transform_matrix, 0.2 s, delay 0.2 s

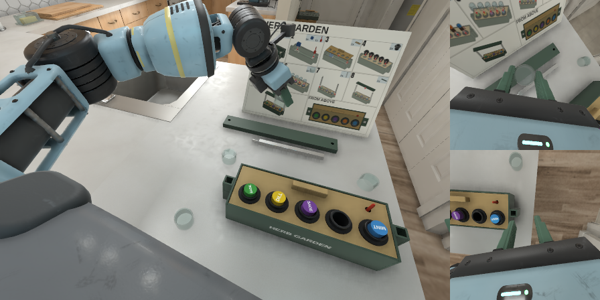R 421 -240 1069, 24 12 -96, 38 -93 -2, 38. L 653 94 1061, 44 -39 -81, -65 -76 1, 41. Base. Head 26 47. Camera 171 35 1343, 61 30 -73, 43 -90 0
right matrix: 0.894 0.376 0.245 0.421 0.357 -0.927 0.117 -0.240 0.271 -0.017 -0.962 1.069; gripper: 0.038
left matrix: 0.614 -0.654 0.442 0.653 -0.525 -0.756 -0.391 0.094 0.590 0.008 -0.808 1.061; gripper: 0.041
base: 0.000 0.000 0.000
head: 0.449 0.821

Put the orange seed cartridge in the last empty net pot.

right matrix: 0.894 0.376 0.245 0.422 0.357 -0.926 0.118 -0.241 0.272 -0.018 -0.962 1.069
left matrix: 0.615 -0.654 0.441 0.653 -0.525 -0.757 -0.389 0.094 0.589 0.008 -0.808 1.061; gripper: 0.031
base: -0.018 -0.055 0.125
head: 0.446 0.819
